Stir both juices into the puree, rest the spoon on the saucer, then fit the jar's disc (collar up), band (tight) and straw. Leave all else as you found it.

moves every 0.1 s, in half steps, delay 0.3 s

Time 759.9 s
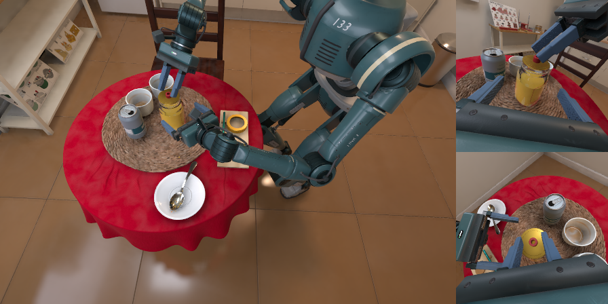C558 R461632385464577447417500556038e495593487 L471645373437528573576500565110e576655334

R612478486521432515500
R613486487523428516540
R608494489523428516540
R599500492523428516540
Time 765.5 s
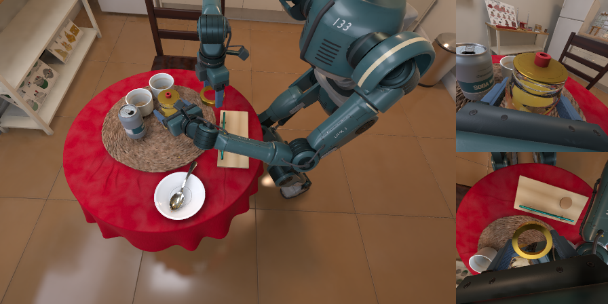C558 R493634385500600500546500411073e498584459 L459654388437527573576500565084e567654345

R404506500499482502500
R430510499501488503500
R456510499
R479508499501498503500
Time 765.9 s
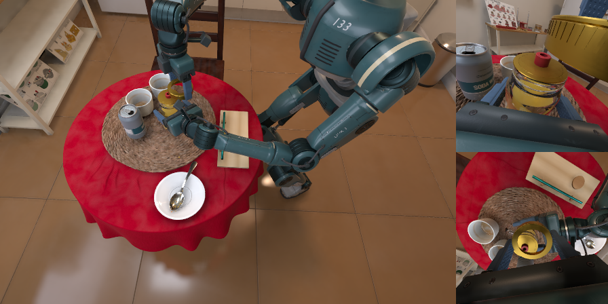C558 R472629385501600500558499418073e500583454 L459654388437527573576500565084e567654345

R494504499
hold
hold
hold
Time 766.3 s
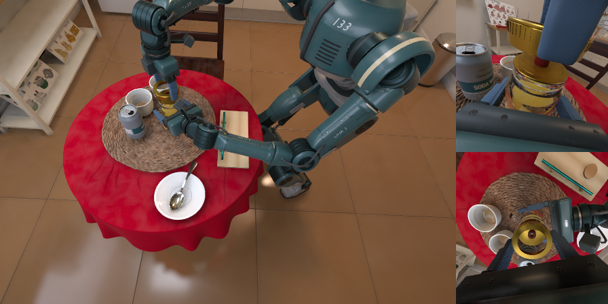C558 R461631385500600500562500422073e502585447 L459654388437527573576500565084e567654345

hold
hold
R503510502
R505518503
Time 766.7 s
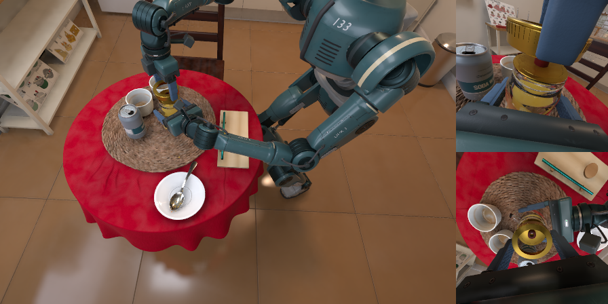C558 R461631385500600500563500422073e502585447 L459654388437527573576500565084e567654345

R503520502
R502518501
hold
R500504500
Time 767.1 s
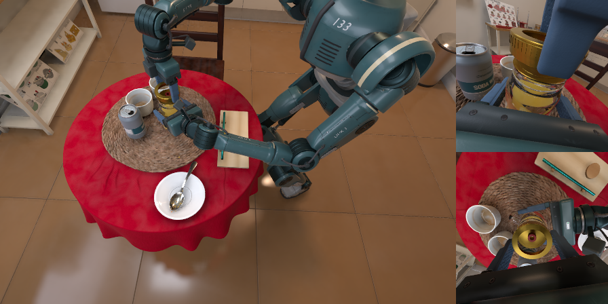C558 R462633386500600500563500422073e501586449 L459654388437527573576500565084e567654345

hold
hold
hold
R500504500
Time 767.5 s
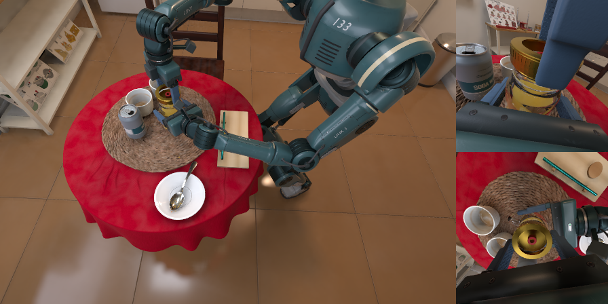C558 R462635386500600500563500422073e501587449 L459654388437527573576500565084e567654345

R500508500
R500510500
R500510500
R500510500
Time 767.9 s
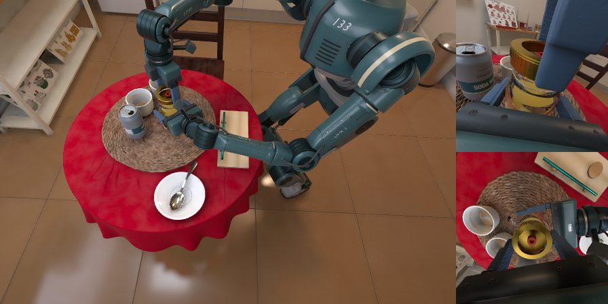C558 R462636386500600500563500422073e501587449 L459654388437527573576500565084e567654345

R500510500
R500510500
R500500500
hold
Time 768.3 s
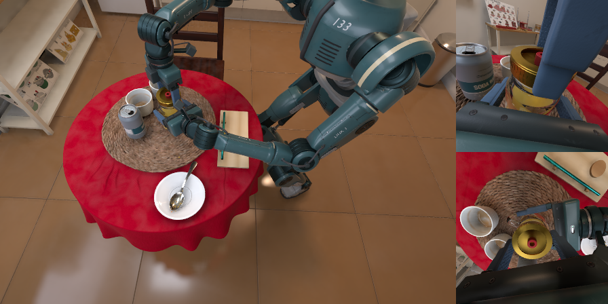C558 R462638386500600500563500422073e501588450 L459654388437527573576500565084e567654345

hold
R500500500
hold
hold
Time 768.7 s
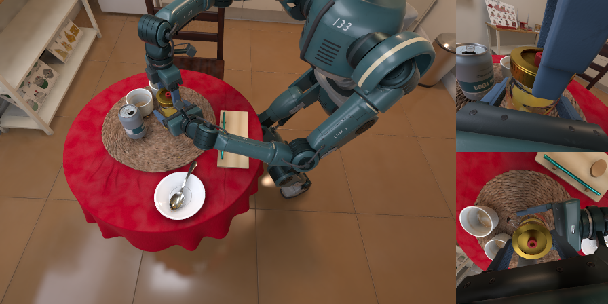C558 R462638386500600500563500422073e501589450 L459654388437527573576500565084e567654345

hold
hold
hold
hold
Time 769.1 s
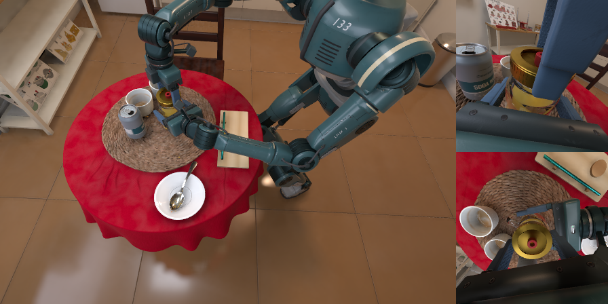C558 R462638386500600500563500422073e501589450 L459654388437527573576500565084e567654345

hold
hold
hold
R500502500500520500500
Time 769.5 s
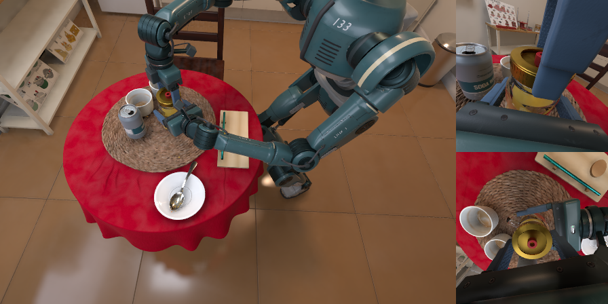C558 R462638386500600500563500422073e501589450 L459654388437527573576500565084e567654345

R500502500500558500500
R500504500500584500500
R500504500500590500500
R500504500500592500500
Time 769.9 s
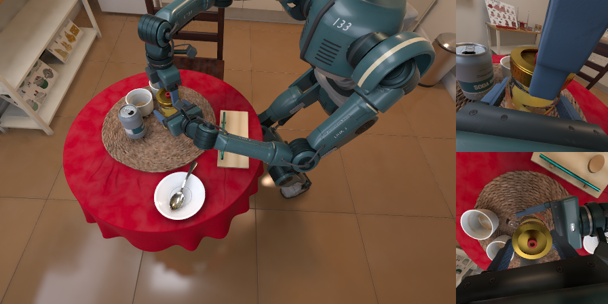C558 R462638386500600500553500415073e501589450 L459654388437527573576500565084e567654345

R500504500500592500500
R500504500501590498500
R500504500501590498500
R502504501503592499500
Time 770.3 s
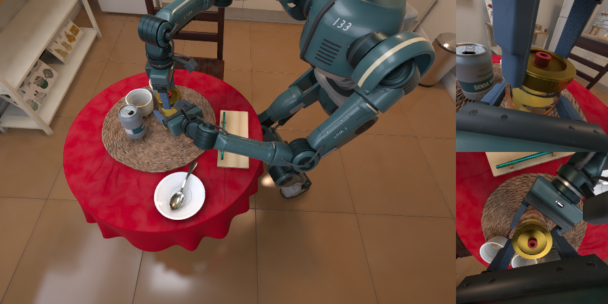C558 R462639385500600500486500401073e501588450 L459654388437527573576500565084e567654345

R502504501503592499500
R502504501503592499500
R502504501503590499500
R502504501501590498500
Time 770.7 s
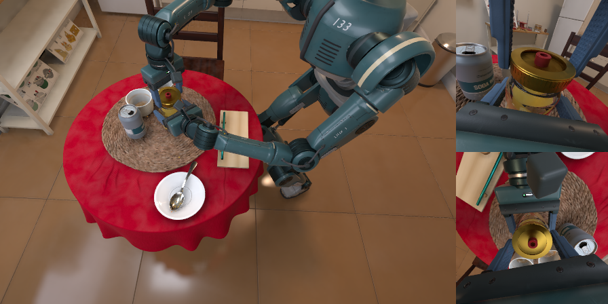C558 R462639385500600499426499433073e501588450 L459654388438527573576500565084e567654345

R502506501501590498500
R502506501502590497500
R502504501502592497500
R502504501502592497500
